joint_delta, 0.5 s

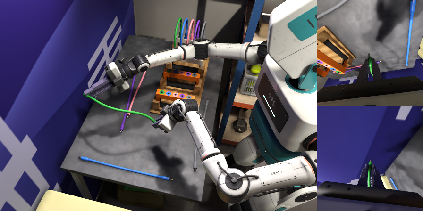R joints 63 41 -55 68 57 -26 -69, 796 -281 201, 91 26 -33, -37 12 -92, 13. L joints 82 7 -85 87 64 -66 46, 522 -141 126, 36 -41 -84, 63 77 -11, 13. Torso joints 300. Base. Camera 622 580 1120, -9 -63 -77, -99 15 0

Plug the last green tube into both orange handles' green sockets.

R472507535508436547604487 L493496500500461535505488 B500500500
